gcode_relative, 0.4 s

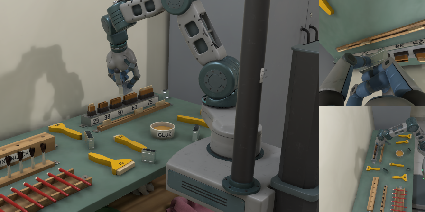R 622 -131 141, 16 -34 -93, 92 40 1, 13, tips 0 -15 157, -15 0 128, 0 17 161, 23 0 97. Base. Camera -534 1012 615, 62 -72 -33, -75 -66 2

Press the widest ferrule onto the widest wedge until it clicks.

G91 G1 X36.0 Y-97.1 Z5.5 A-0.2 B-0.5 C-12.0 S0.0
